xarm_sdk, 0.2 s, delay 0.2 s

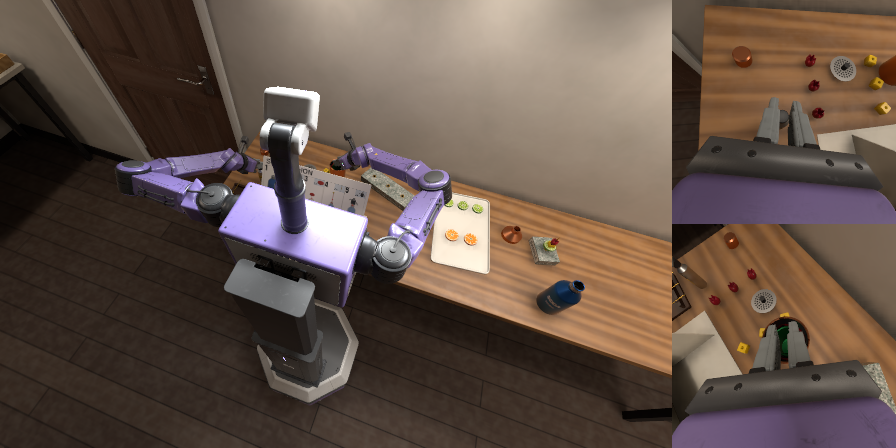R 598 66 140, 33 61 -72, 88 -47 0, 16. L 493 388 106, 67 -16 -72, -24 -97 0, 17. Base. Camera -336 -223 1204, 51 15 -85, 33 -94 3
right.set_servo_cartesian([597.5, 65.9, 139.9, 179.7, -44.2, 62.3])
right.set_gripper_position(144)
left.set_servo_cartesian([493.3, 388.1, 106.1, -179.9, -43.9, -13.7])
left.set_gripper_position(157)
base.move(0.0, 0.0, 0.0)

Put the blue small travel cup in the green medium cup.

right.set_servo_cartesian([599.6, -2.4, 168.6, 179.4, -44.9, 58.7])
right.set_gripper_position(117)
left.set_servo_cartesian([493.2, 388.0, 106.1, -179.8, -43.9, -13.8])
left.set_gripper_position(88)
base.move(0.2, 0.0, 0.0)
